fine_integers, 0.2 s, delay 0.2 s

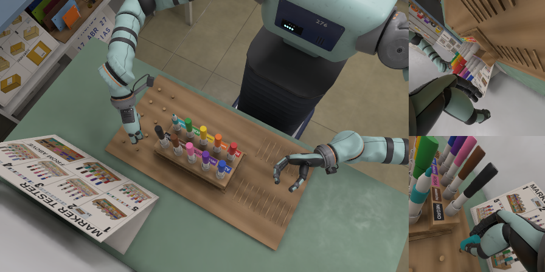R 606 -263 107, 1 0 -100, 77 64 1, 13, tips 12 24 105, 18 50 106, 3 51 106. L 519 168 148, 100 0 2, 0 100 7, 26, tips 13 -20 105, 18 -59 105, 4 -59 106. Base. Camera 747 77 922, -28 -20 -94, -54 84 -2
60628,-26282,10738,13250,28396,39,1345,1234,2431,10469,1790,4960,10557,345,5111,10554,51858,16813,14804,537,15551,542,2642,1276,-1975,10483,1773,-5872,10535,369,-5882,10575,0,0,0

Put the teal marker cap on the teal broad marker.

54175,-23502,17675,12036,29006,6,0,1321,3057,10310,1788,4450,10355,399,4908,10518,51858,16803,14798,542,15557,552,2666,1292,-1971,10485,1770,-5905,10528,372,-5879,10574,-3,2,2
